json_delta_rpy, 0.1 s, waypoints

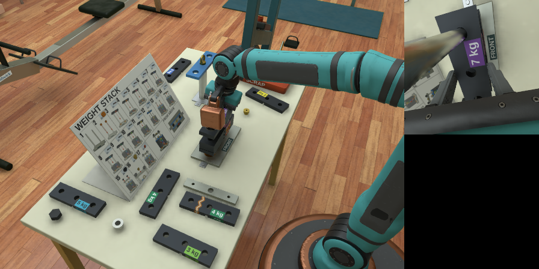R 514 284 136, 10 11 -99, -71 -69 -15, 54. Base. Camera -282 629 914, 67 -24 -71, -34 -94 0

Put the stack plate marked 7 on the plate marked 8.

{"arm": {"position": {"x": -0.4, "y": 0.2, "z": -24.4}, "grip": 0.43}, "base": {"forward": 0.6, "left": 0.0, "turn_left": 0.0}}
